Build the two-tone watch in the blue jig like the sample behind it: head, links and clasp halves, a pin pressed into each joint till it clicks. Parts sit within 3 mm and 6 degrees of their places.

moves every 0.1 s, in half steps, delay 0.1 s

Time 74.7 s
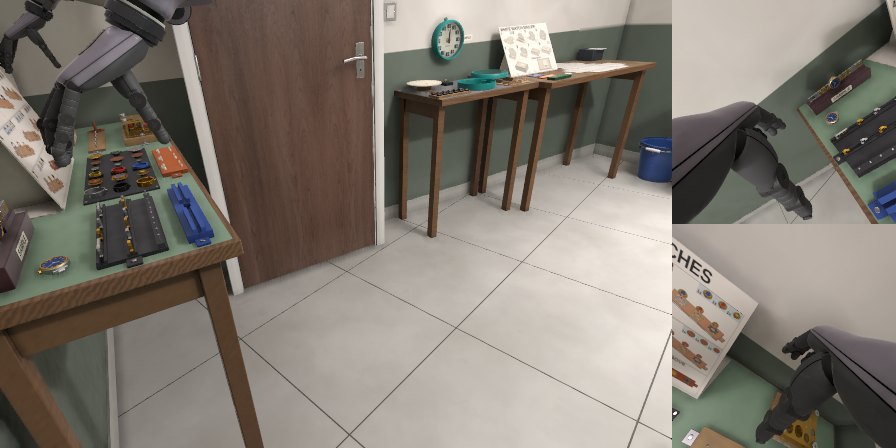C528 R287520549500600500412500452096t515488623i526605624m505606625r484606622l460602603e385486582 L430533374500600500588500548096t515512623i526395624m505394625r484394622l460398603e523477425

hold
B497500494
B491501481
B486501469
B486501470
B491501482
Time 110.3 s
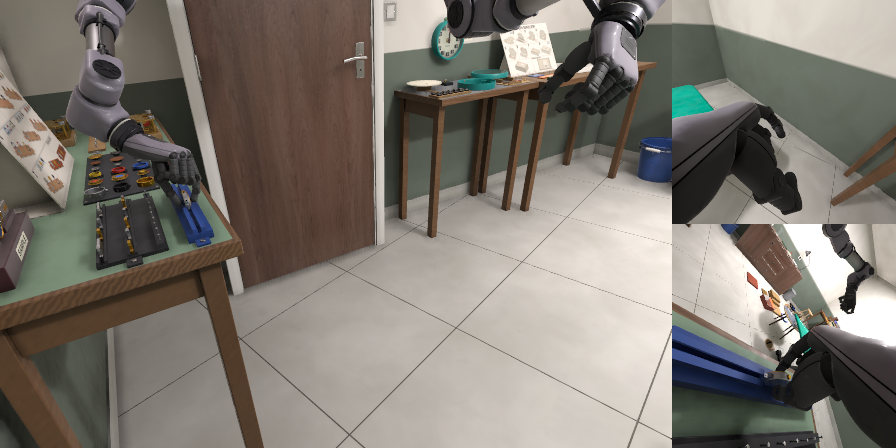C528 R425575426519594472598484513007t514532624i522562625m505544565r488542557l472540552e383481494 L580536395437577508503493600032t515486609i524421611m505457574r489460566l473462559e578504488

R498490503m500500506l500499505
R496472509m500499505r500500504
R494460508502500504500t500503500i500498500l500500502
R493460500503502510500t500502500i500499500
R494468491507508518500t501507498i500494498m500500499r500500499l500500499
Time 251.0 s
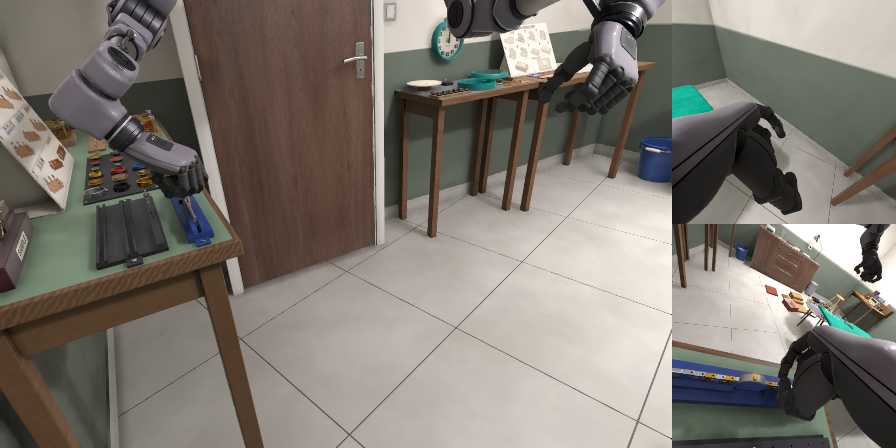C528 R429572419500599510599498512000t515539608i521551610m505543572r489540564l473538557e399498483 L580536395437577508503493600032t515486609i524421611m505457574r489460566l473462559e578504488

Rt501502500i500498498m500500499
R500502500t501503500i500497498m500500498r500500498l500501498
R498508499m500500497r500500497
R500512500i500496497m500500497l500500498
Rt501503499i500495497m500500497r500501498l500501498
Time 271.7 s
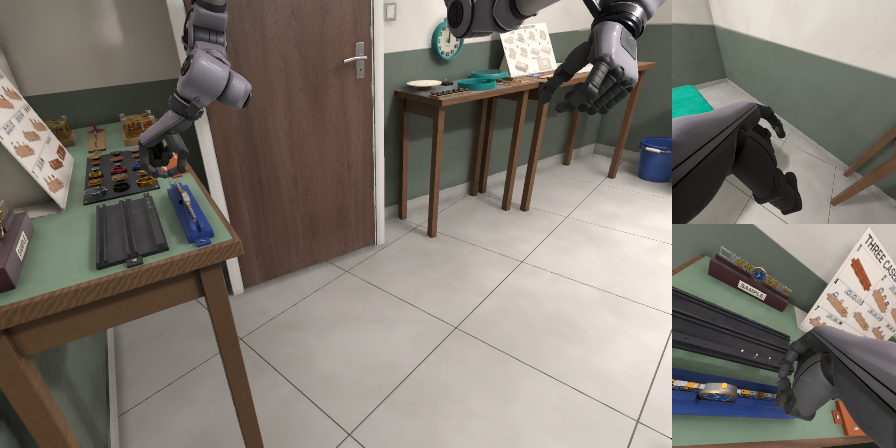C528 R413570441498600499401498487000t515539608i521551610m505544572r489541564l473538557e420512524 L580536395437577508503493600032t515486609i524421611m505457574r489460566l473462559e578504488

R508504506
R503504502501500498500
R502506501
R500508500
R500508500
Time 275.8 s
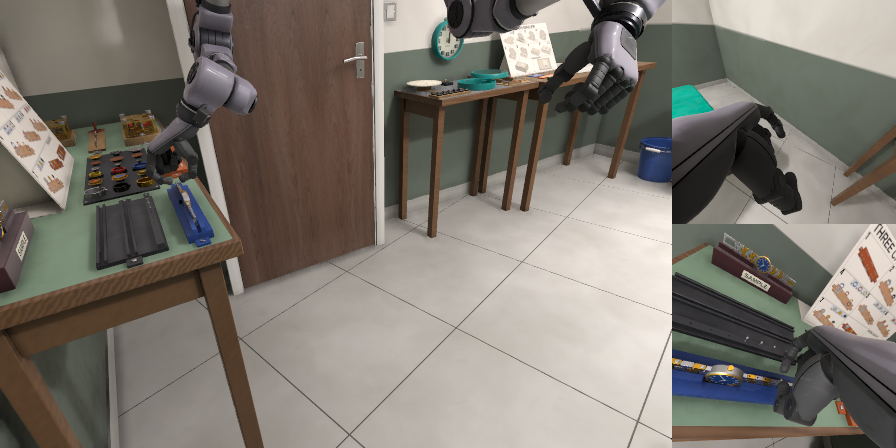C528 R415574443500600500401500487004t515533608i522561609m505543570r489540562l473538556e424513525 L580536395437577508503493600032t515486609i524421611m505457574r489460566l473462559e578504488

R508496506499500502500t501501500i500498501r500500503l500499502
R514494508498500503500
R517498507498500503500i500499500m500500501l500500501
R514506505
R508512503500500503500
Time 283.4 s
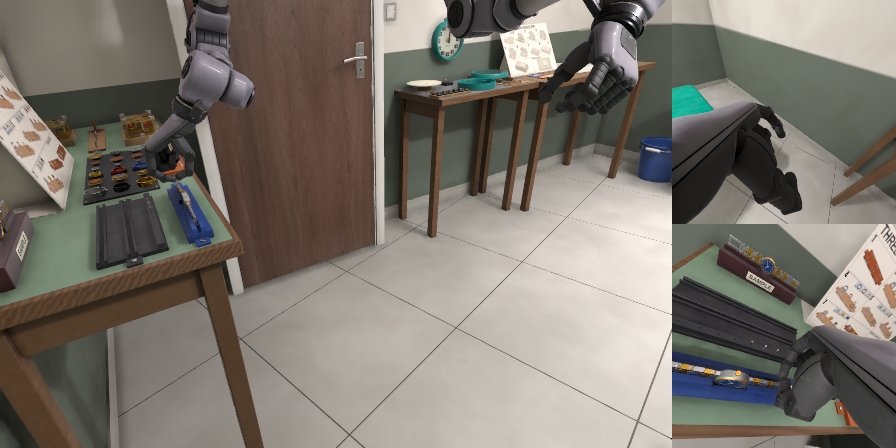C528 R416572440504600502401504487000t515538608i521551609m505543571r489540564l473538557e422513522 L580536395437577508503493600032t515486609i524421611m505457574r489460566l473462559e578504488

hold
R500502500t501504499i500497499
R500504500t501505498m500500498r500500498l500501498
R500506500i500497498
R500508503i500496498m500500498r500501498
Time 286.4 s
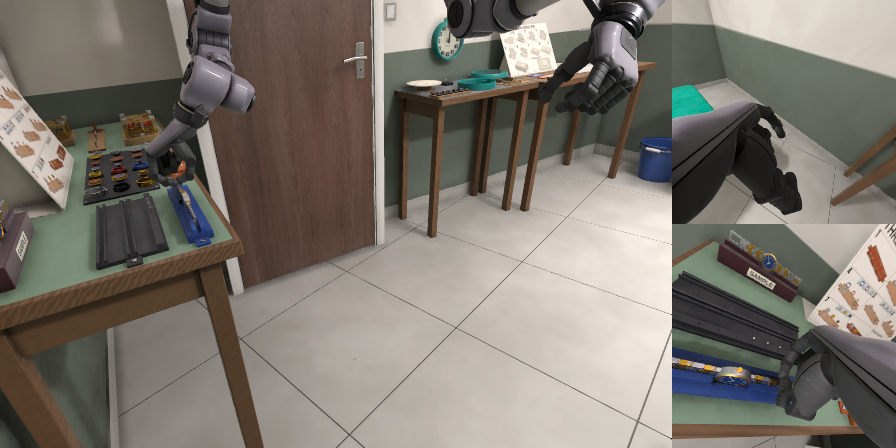C528 R417574440504600502401504487000t515540608i521550609m505544568r488541560l473539555e423513522 L580536395437577508503493600032t515486609i524421611m505457574r489460566l473462559e578504488

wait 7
Ri500499499m500500501r500500501
Rt500497500i500504500m500500503r500499503l500499502
Rt501494501i501509501m500500505r500499505l500499504
Rt501493501i501509501m500500505r500499505l500499504
hold
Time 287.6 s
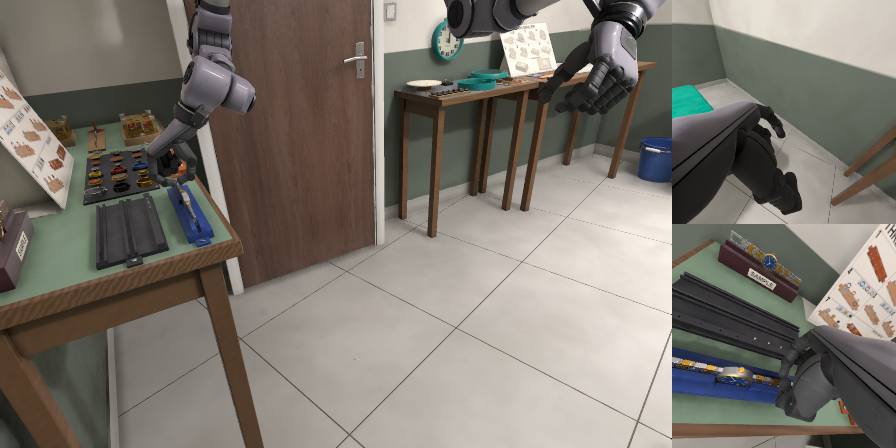C528 R417574440504600502401504487000t515537608i522554609m505544571r489540563l473538557e423514522 L580536395437577508503493600032t515486609i524421611m505457574r489460566l473462559e578504488

Rt500498500
hold
hold
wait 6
R500490500
R500478500
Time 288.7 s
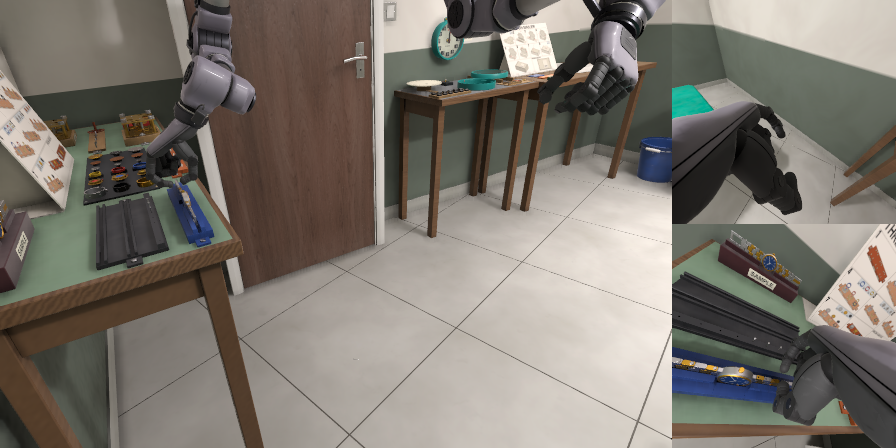C528 R417574440504600502401504487004t516533608i522560610m505544574r489540566l473538559e423514522 L580536395437577508503493600032t515486609i524421611m505457574r489460566l473462559e578504488

R498474499
R498476499
R500486500
hold
R502500501
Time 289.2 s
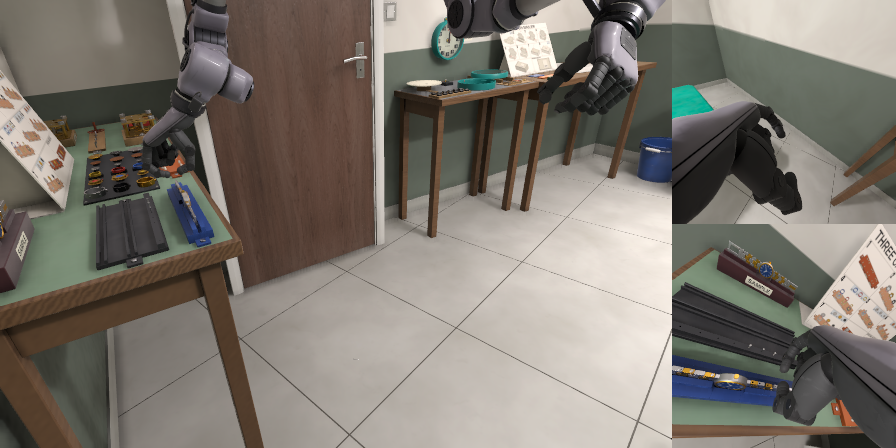C528 R417569440504600502401504487004t516533608i522560610m505544574r489540566l473538559e421513522 L580536395437577508503493600032t515486609i524421611m505457574r489460566l473462559e578504488

hold
hold
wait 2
R495504516499500502500
R491510533498500503500
R490512545496500505500
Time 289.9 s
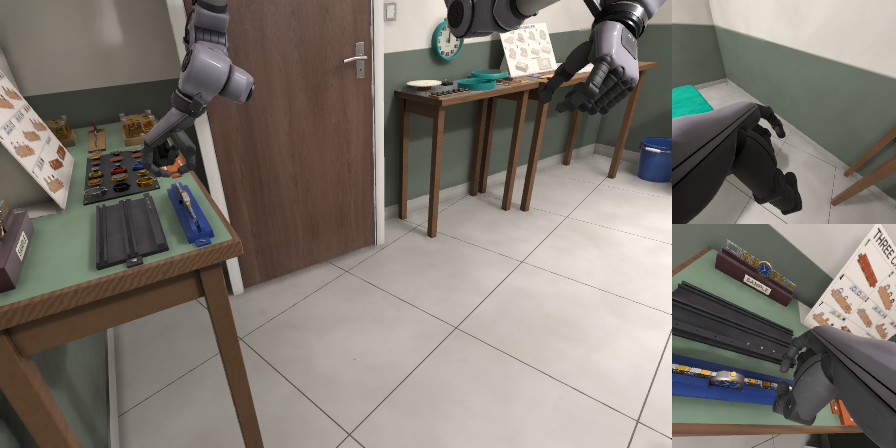C528 R416569442503600502401503487004t516533608i522560610m505544574r489540566l473538559e421512523 L580535395437577508503493600032t515486609i524421611m505457574r489460566l473462559e578504488

R490512545496500505500
R488512546498500506500
R490514545498500506500
R494520532
R496526519499500502500
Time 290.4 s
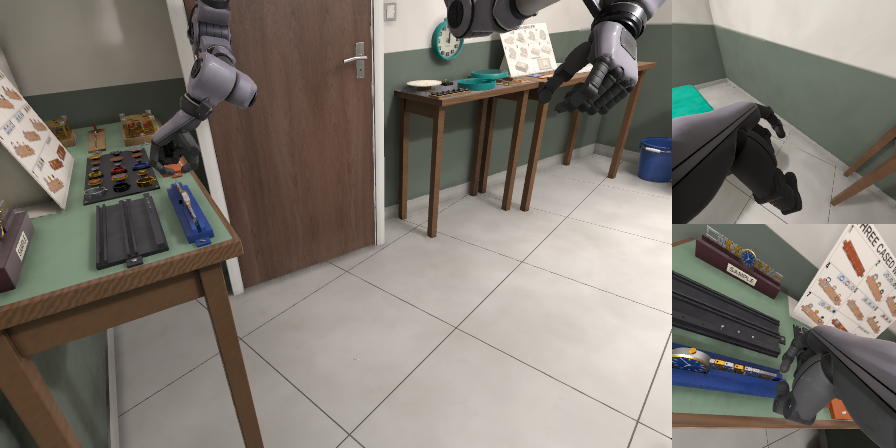C528 R413573454498600499401498487004t516533608i522560610m505544574r489540566l473538559e421508535 L580536395437577508503493600032t515486609i524421611m505457574r489460566l473462559e578504488

R497526508
R500524503
R501516498
hold
hold
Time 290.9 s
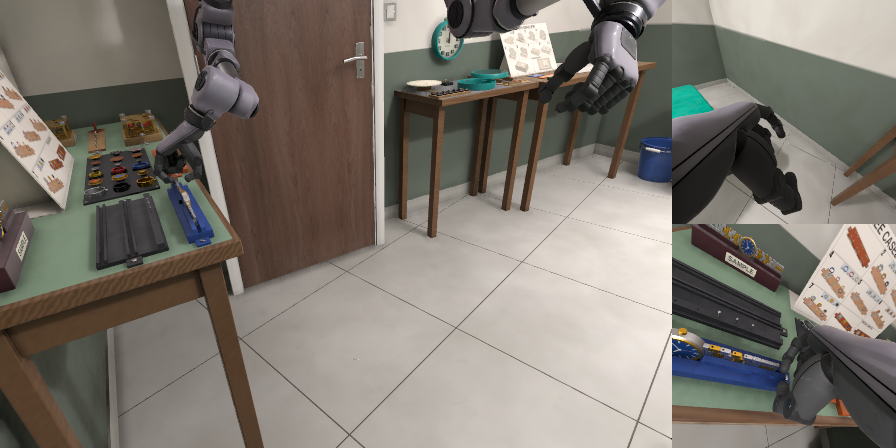C528 R413579455498600499401497487004t516533608i522560610m505544574r489540566l473538559e423508537 L580536395437577508503493600032t515486609i524421611m505457574r489460566l473462559e578504488

hold
R502500497
R503500492
R505500489
R506500492
R504500495
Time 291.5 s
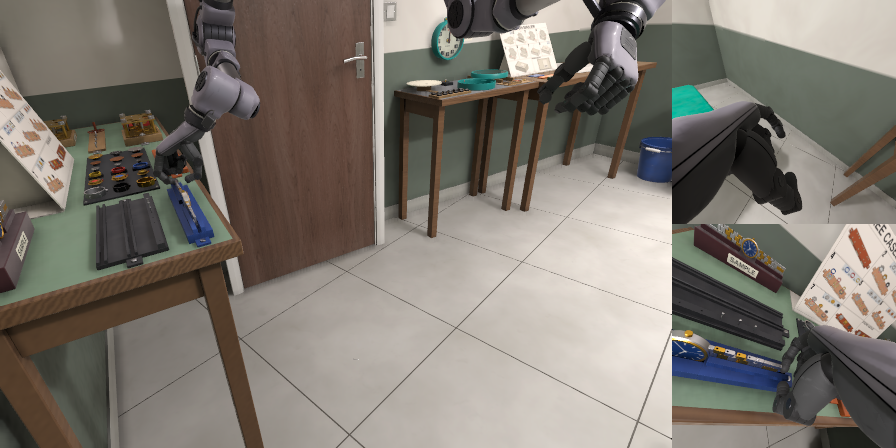C528 R413579454498600499401497487004t516533608i522560610m505544574r489540566l473538559e424509535 L580536395437577508503493600032t515486609i524421611m505457574r489460566l473462559e578504488

hold
Ri500499500
hold
hold
R499494502
R498488503i500500499
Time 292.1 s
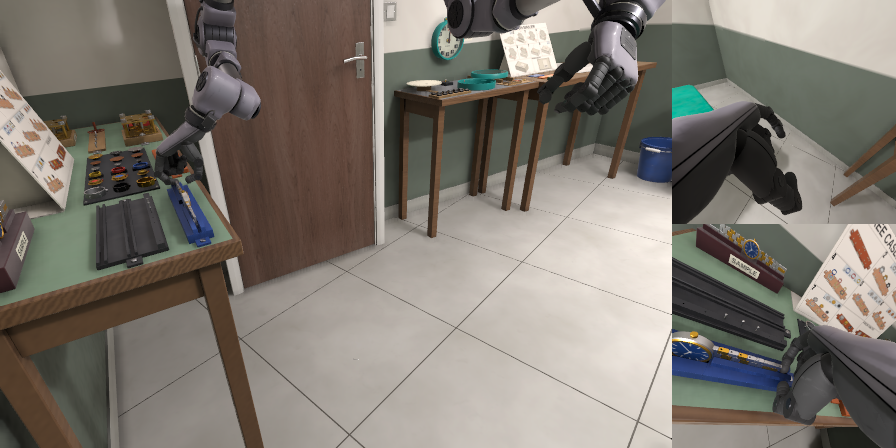C528 R414579453498600499401497487004t516533608i522560610m505544574r489540566l473538559e424509535 L580536395437577508503493600032t515486609i524421611m505457574r489460566l473462559e578504488

R494478495
R489470482
R474478458
R460490436i500500501
R456498428
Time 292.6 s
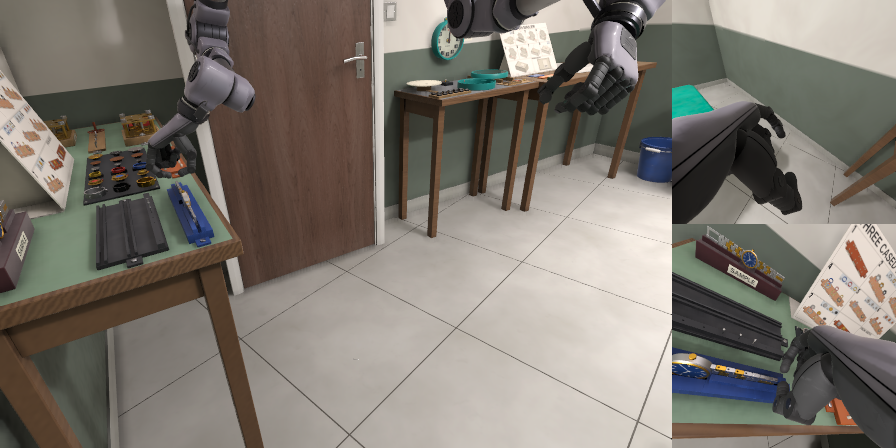C528 R411573449498600499401498487004t515533608i522559609m505544574r489540566l473538559e418508531 L580536395437577508503493600032t515486609i524421611m505457574r489460566l473462559e578504488

R460500433
R471508451
R481518471
R494526488
R500526497
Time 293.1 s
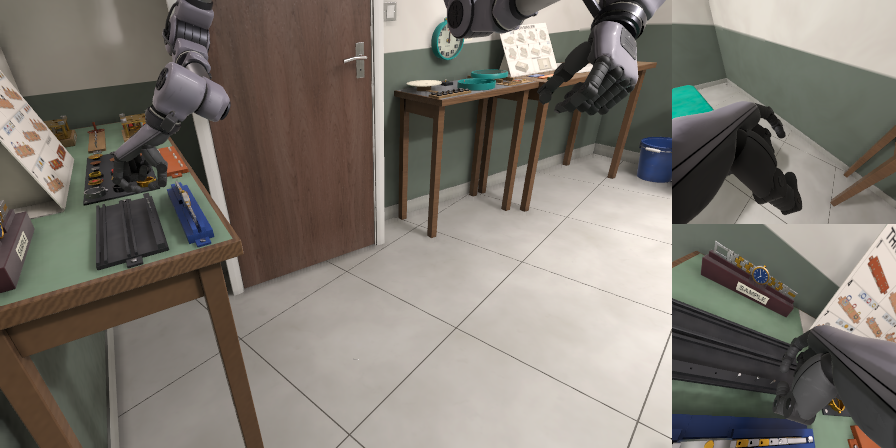C528 R402575434498600499401498487004t516533608i522560610m505544574r489540566l473538559e412509517 L580536395437577508503493600032t515486609i524421611m505457574r489460566l473462559e578504488

R502516501
hold
hold
R500500500
hold
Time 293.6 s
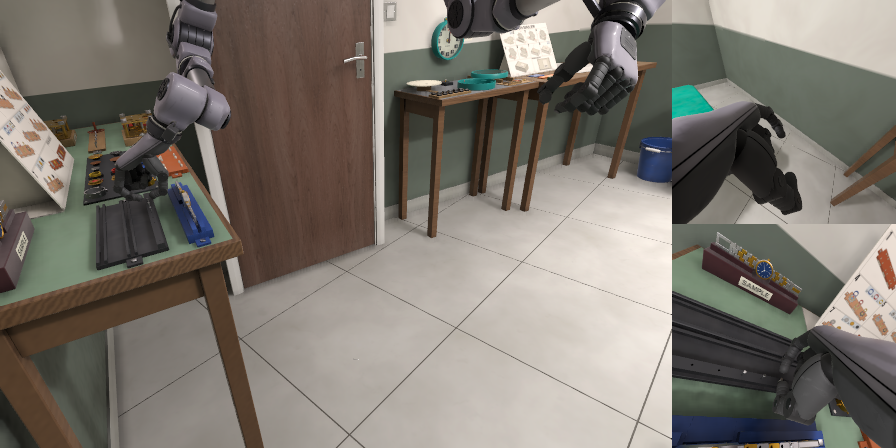C528 R402579434498600499401497487004t515533608i522559610m505544574r489540566l473538559e414510516 L580536395437577508503493600032t515486609i524421611m505457574r489460566l473462559e578504488

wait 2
Rt500503500i500496500
Rt500505500i500495500
Ri500494500
Rt500504500i500494499
Rt500503500i500495499
Rt500503500
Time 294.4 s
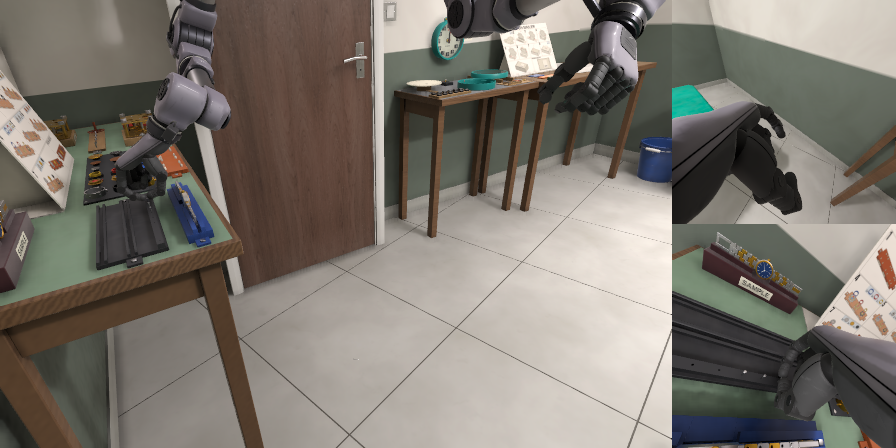C528 R402579434498600499401497487000t516538608i521552610m505544574r489540566l473538559e414510516 L580536395437577508503493600032t515486609i524421611m505457574r489460566l473462559e578504488

Rt500499500i500499500
Rt500500499i500499499m500500499r500500499
Rt500501499i500498499m500500498r500500498l500500499
hold
Rr500500498
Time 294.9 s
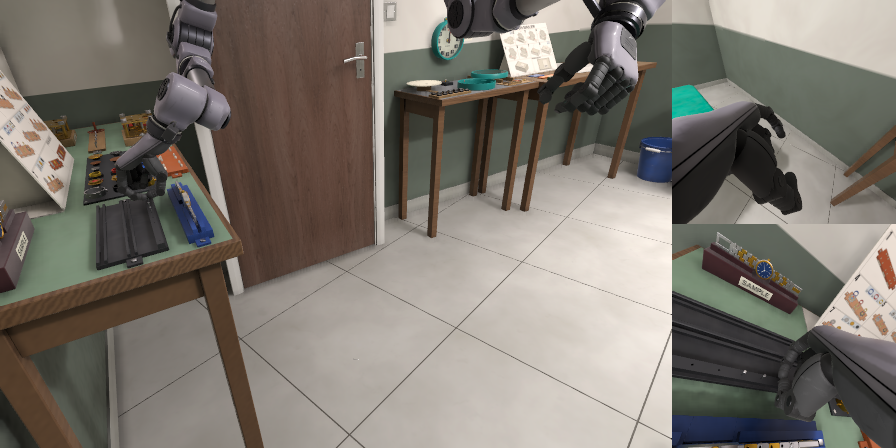C528 R402579434498600499401497487000t515538608i521550609m505544573r489540565l473538559e414510517 L580536395437577508503493600032t515486609i524421611m505457574r489460566l473462559e578504488

Rm500500499l500500499
R500494500
R500484500
R503468500
R506452502
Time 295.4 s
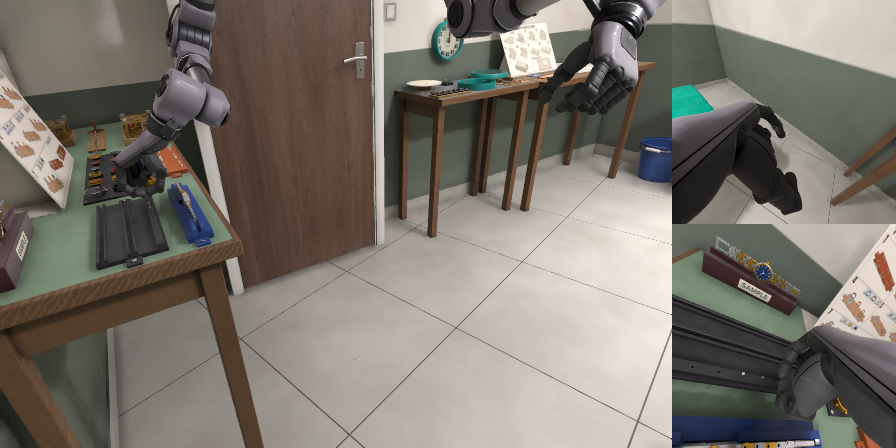C528 R402576434498600499401497487000t515539608i521550610m505544571r489540563l473538557e413510517 L580536395437577508503493600032t515486609i524421611m505457574r489460566l473462559e578504488

R523454509
R550472519
R561494522
R545506516
R522508507
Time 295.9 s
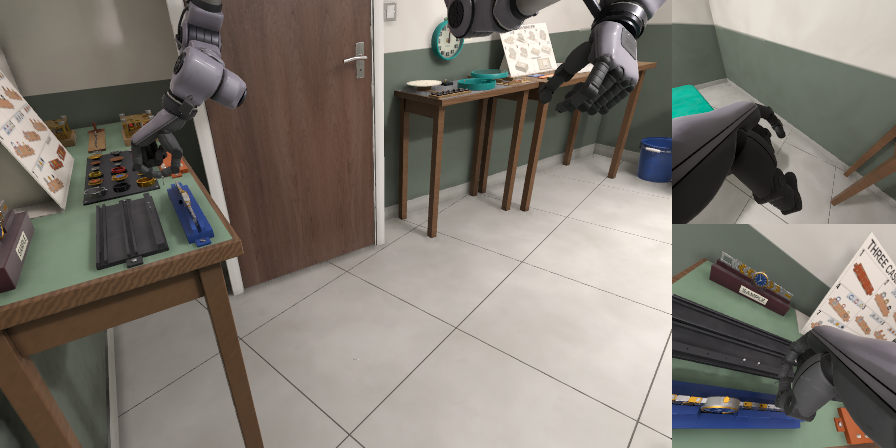C528 R412569438498600499401498487000t515539608i521550609m505544571r489540563l473538557e417511521 L580536395437577508503493600032t515486609i524421611m505457574r489460566l473462559e578504488

R506506502
hold
hold
hold
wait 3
R504500491
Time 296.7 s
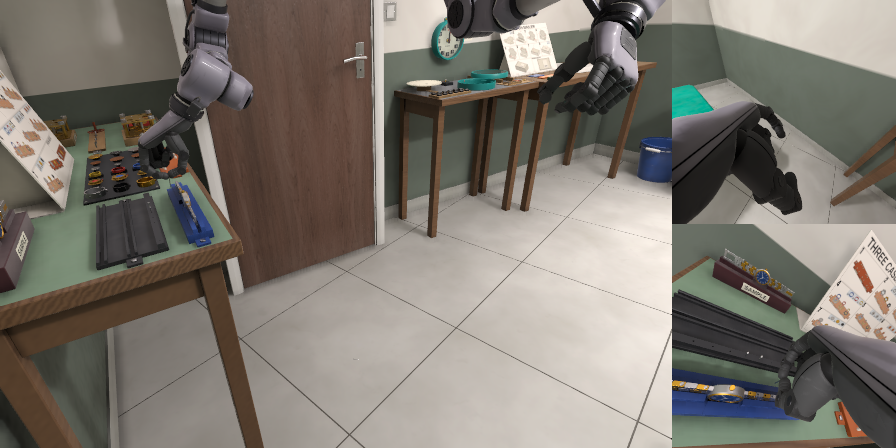C528 R413570439498600499401497487000t515539608i521550609m505544571r489540563l473538557e421513522 L580536395437577508503493600032t515486609i524421611m505457574r489460566l473462559e578504488

R509500482
R513500475
R512500477
R511500478
R510500480
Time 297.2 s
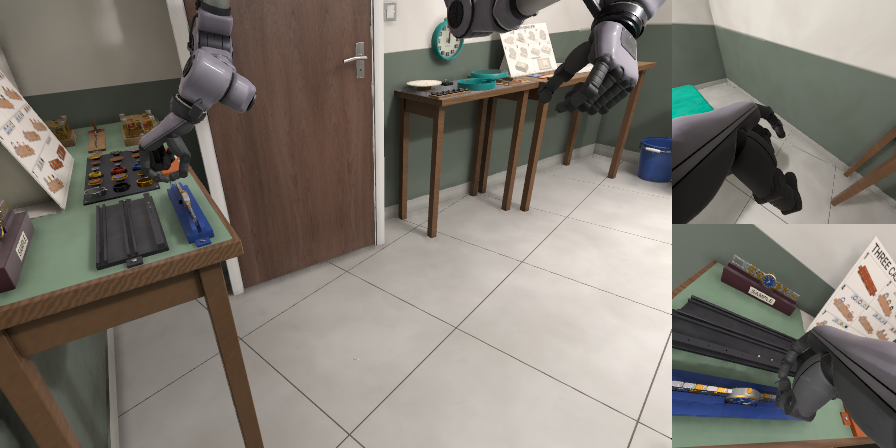C528 R416570433498600499401497487000t515539608i521550609m505544571r489540563l473538557e425515518 L580536395437577508503493600032t515486609i524421611m505457574r489460566l473462559e578504488

R507500488
R504500495
hold
hold
hold
hold
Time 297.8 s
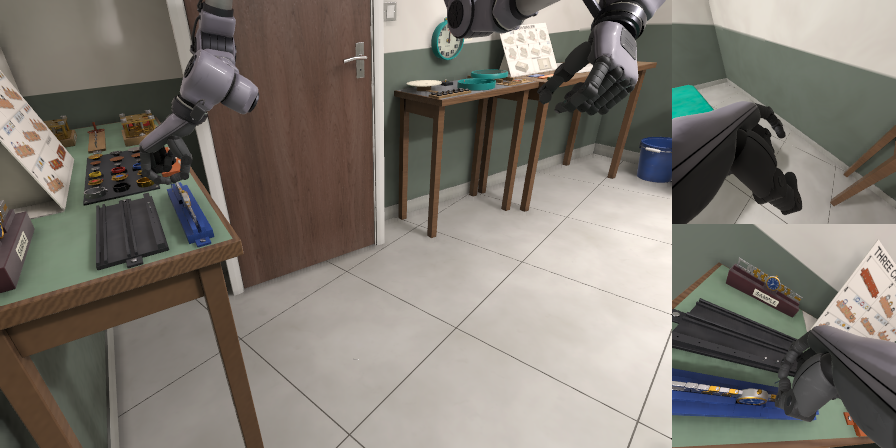C528 R417570431498600499401497487000t515539608i521550609m505544571r489540563l473538557e427516516 L580536395437577508503493600032t515486609i524421611m505457574r489460566l473462559e578504488

hold
R508500506503500492500
R516502512508500486500
R513504509507500488500
R508504503
R503506502501500498500
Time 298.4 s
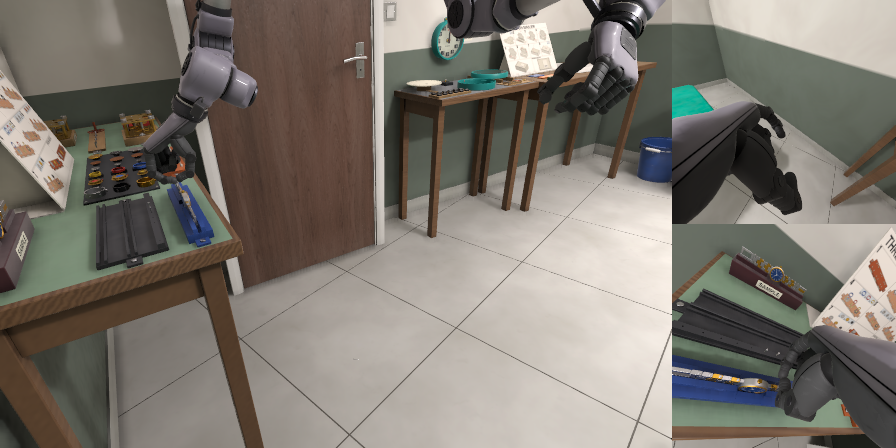C528 R420570433505600502401505487000t515539608i521550609m505544571r489540563l473538557e426516516 L580536395437577508503493600032t515486609i524421611m505457574r489460566l473462559e578504488

R502506501
R500506500
R501506498
R501504498
R500502500
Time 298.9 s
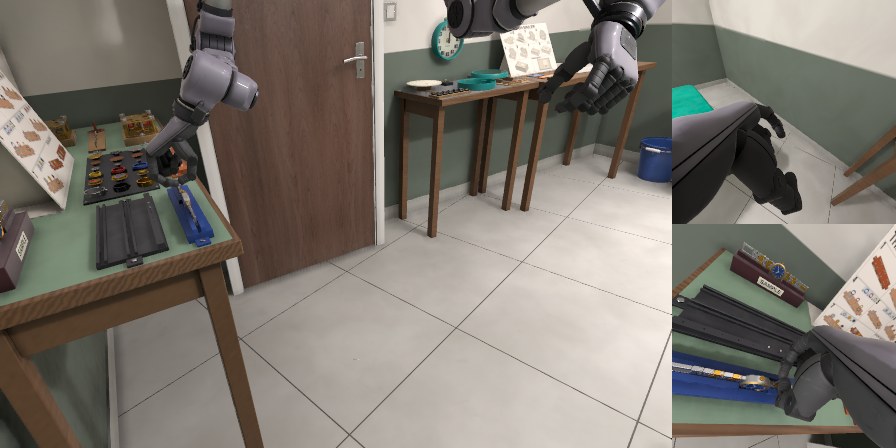C528 R420572433505600503401506487000t515539608i521550610m505544571r489540563l473538557e427516516 L580536395437577508503493600032t515486609i524421611m505457574r489460566l473462559e578504488

hold
hold
R500502500
R500504500
R501502498509500504500
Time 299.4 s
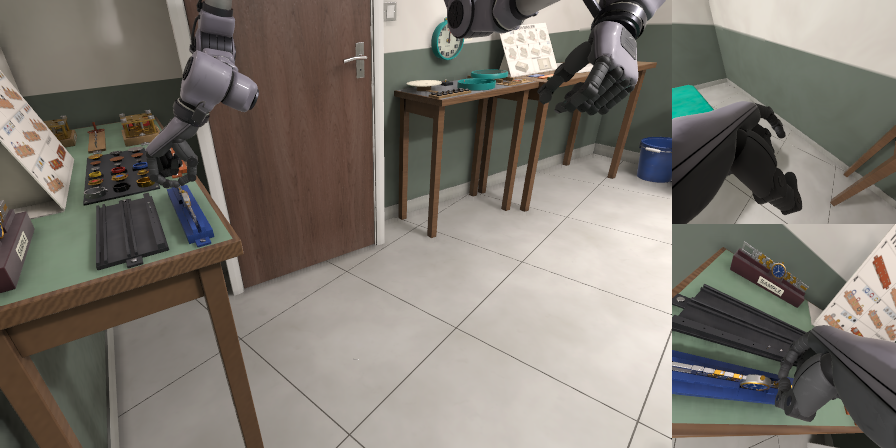C528 R420572433505600503401506487000t515539608i521550610m505544571r489540563l473538557e427516516 L580536395437577508503493600032t515486609i524421611m505457574r489460566l473462559e578504488

R501500498518500509500
R502500497520500510500
R501500498520500510500
R500500500512500507500
hold
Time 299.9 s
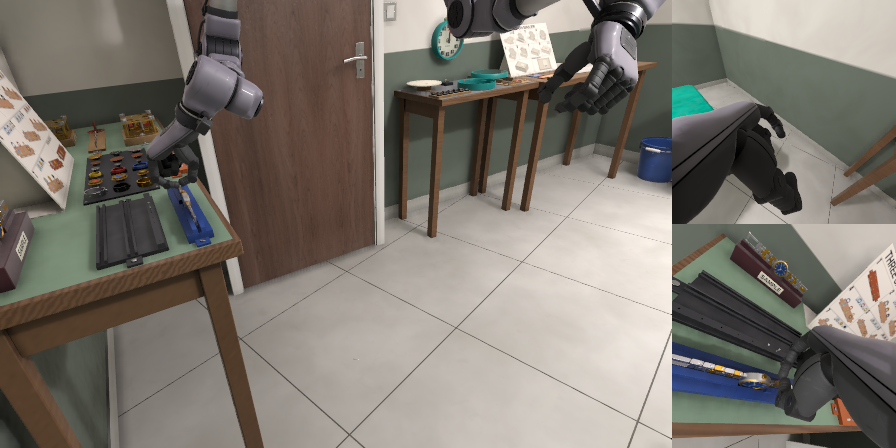C528 R420572433498598518401500487000t515539608i521550610m505544571r489540563l473538557e432519509 L580536395437577508503493600032t515486609i524421611m505457574r489460566l473462559e578504488

hold
hold
R500502500t501502499i500498498
Rt502504498i500496497m500500498r500501498l500501499
R502504501m500500497l500500498
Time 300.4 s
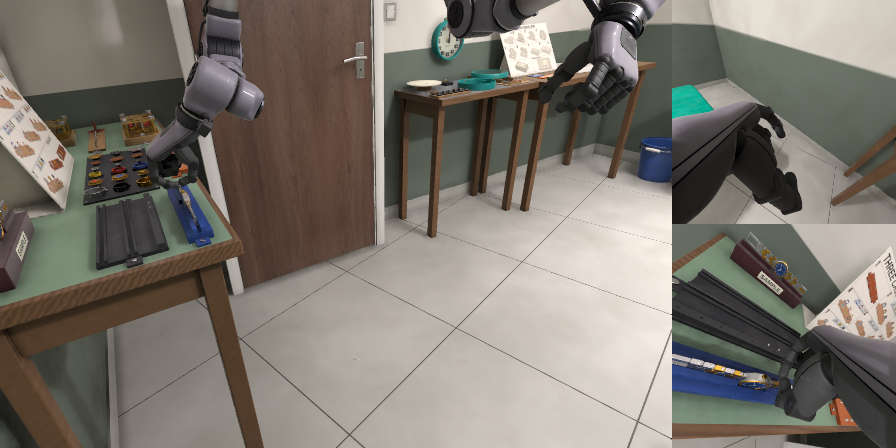C528 R420572433497598518401500487000t515539608i521550609m505544571r489540563l473538557e433519509 L580536395437577508503493600032t515486609i524421611m505457574r489460566l473462559e578504488

R502508501t501504499m500500497r500500497l500500498
R500510503m500500497r500501497l500500498
R500510503l500501498
hold
hold
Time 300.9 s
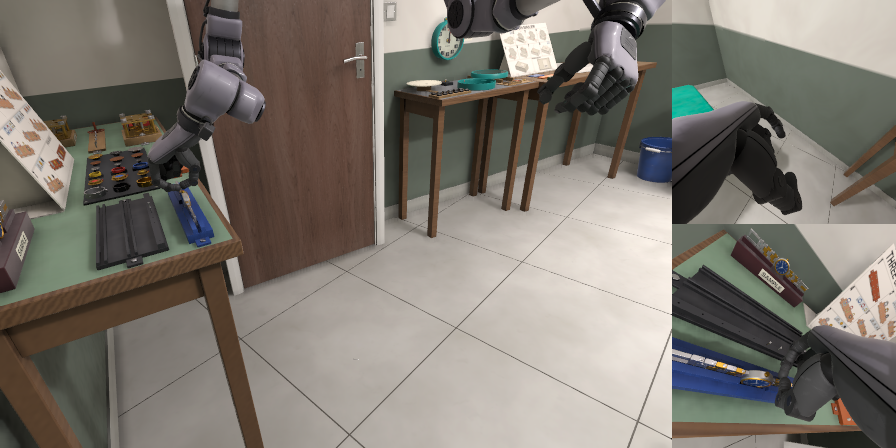C528 R420574434497598518401500487000t515539608i521550609m505544567r488542559l473539554e433519509 L580536395437577508503493600032t515486609i524421611m505457574r489460566l473462559e578504488

hold
R500500500t501503499
R498498499t501502499i500497498
Rt500501500i500499500
R498498499t500499500i500501500
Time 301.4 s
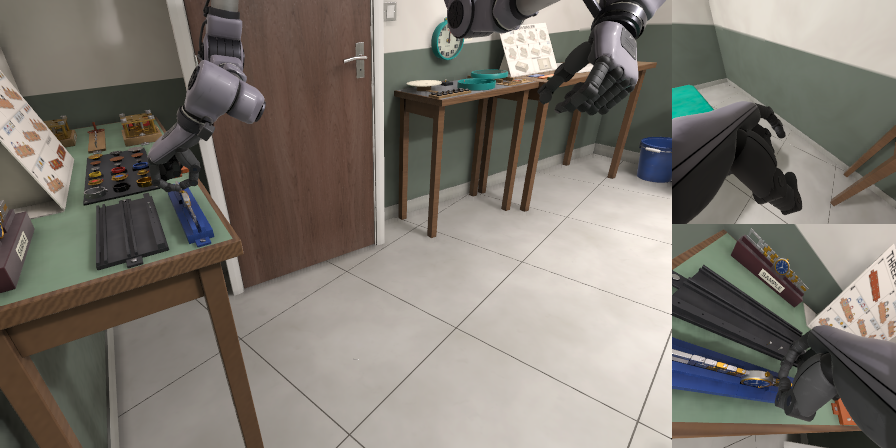C528 R420574434497598518401500487000t515539608i521550609m505544567r488542559l473539554e433519509 L580536395437577508503493600032t515486609i524421611m505457574r489460566l473462559e578504488

hold
Rt500499500i500502500
Rt500498500
Rt500496500i500503500
Rt500493501i501507500m500500502r500499502l500499502
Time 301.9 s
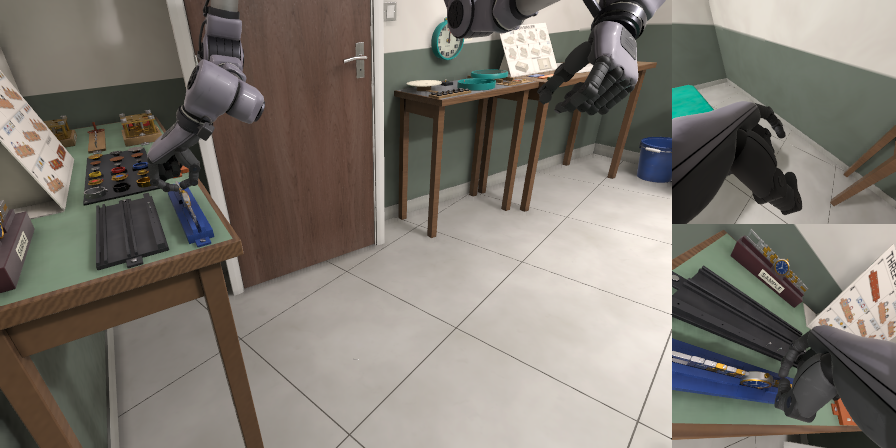C528 R420574433497598518401500487000t515537608i521552610m505544567r488542559l473539554e433519509 L580536395437577508503493600032t515486609i524421611m505457574r489460566l473462559e578504488

Rt500493500m500500505r500499504l500499504
Rt500497500m500500506r500499505l500499504
Rt500501499r500499504l500500503
Rt500503500m500500502r500499503l500500502
R502500501m500500501r500500502
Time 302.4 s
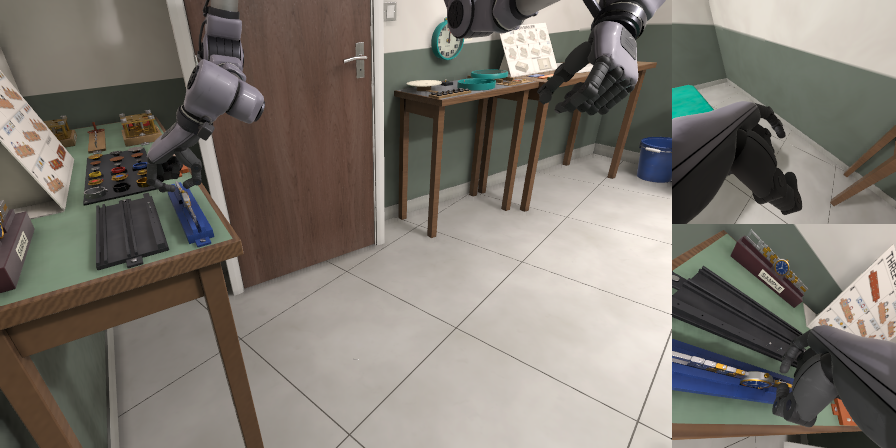C528 R420574433497598518401500487005t515531608i522559610m505544573r489540564l473538558e433519509 L580536395437577508503493600032t515486609i524421611m505457574r489460566l473462559e578504488

R506496505490500500500m500500501
R514494508480500500500
R517498510474500501500
R516502509473498500500
R511510505483498500500
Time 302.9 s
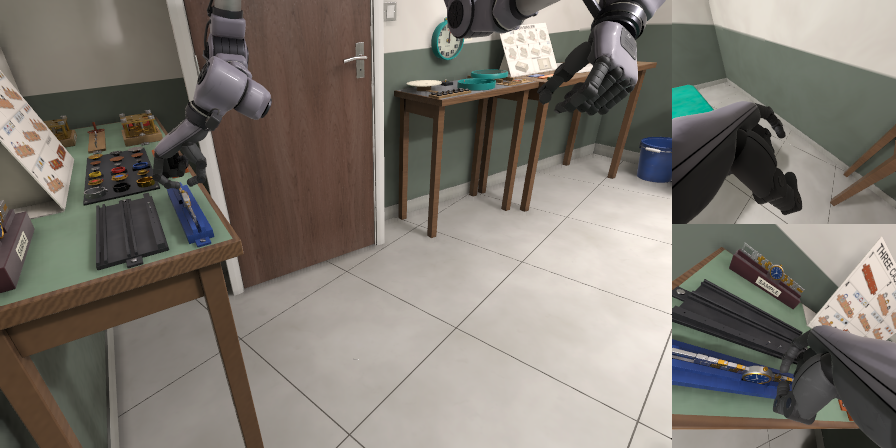C528 R423573435497600504401497487003t515533609i522559610m505544574r489540566l473538559e435519515 L580536395437577508503493600032t515486609i524421611m505457574r489460566l473462559e578504488

R505514504
R503518500
R502520501i500501501
R503518502i500502503
Ri500503504
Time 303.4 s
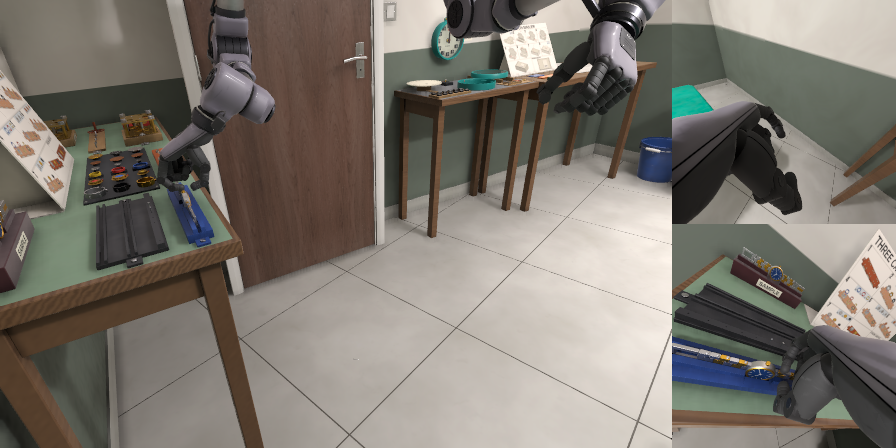C528 R424576435497600498401497487003t515533609i522558607m505544574r489540566l473538559e436518519 L579536395437577508503493600032t515486609i524421611m505457574r489460566l473462559e578504488

hold
Ri500503504
R503506502i500504504
R498494499
R488482496i500504504
